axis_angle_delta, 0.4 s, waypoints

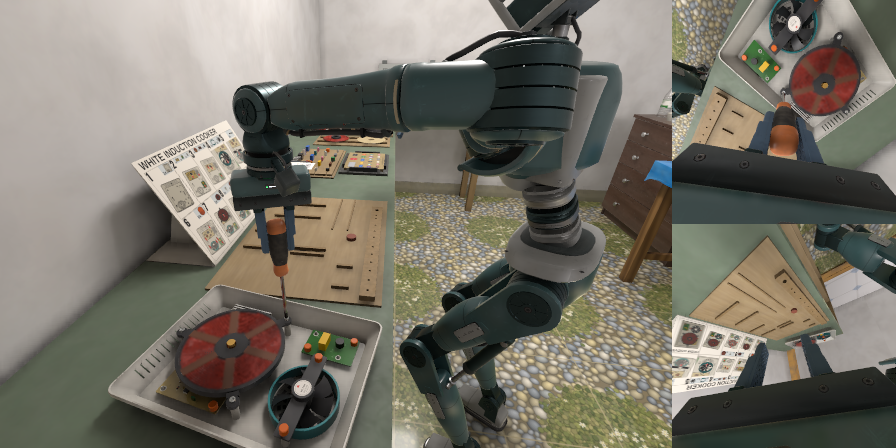R 444 -57 1022, -11 71 -70, -99 -15 -1, 46. L 218 583 992, 0 0 -100, 57 82 0, 29. Base. Camera -173 859 1275, 61 -64 -47, -73 -68 -1

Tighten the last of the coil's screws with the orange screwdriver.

right position: 0.0 0.0 0.0
left position: 0.2 0.1 -0.3; rotation: 0.00 0.00 -1.00 54.4; gripper: 1.6
